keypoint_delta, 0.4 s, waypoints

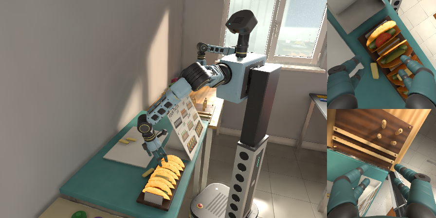R 288 481 1675, 0 100 0, 100 0 8, 53, tips 19 -35 131, 19 35 131, -19 35 131, -19 -35 131. L -22 679 900, 26 95 17, 56 0 -83, 80, tips 19 48 131, 19 -48 131, -19 -48 131, -19 48 131. Base. Camera 1629, 0 42 91, 100 -1 0

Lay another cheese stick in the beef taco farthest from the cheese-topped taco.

R500500500495500500504500501t500500500i500500500m500500500r500500500 L498499498503502570419502477t500500500i500500500m500500500r500500500 B500500500
